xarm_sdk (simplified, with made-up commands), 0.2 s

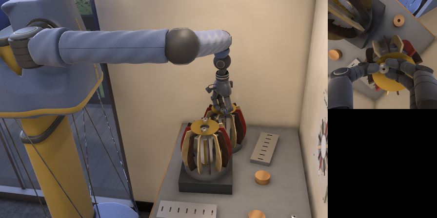R 759 88 215, 0 0 -100, -47 88 0, 11, tips 0 -18 158, 15 15 159, -15 17 160. Base. Camera 779 -1311 1071, -19 84 -51, 98 16 -10
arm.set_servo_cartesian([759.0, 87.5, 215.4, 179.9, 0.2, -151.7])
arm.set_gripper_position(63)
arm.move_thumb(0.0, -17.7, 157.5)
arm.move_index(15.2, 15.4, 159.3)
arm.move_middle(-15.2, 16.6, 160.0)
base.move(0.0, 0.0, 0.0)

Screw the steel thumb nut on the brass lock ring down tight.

arm.set_servo_cartesian([758.1, 85.7, 215.2, 180.3, -0.1, -176.2])
arm.set_gripper_position(0)
arm.move_thumb(0.0, -5.7, 151.1)
arm.move_index(15.2, 5.5, 154.2)
arm.move_middle(-15.2, 4.2, 154.2)
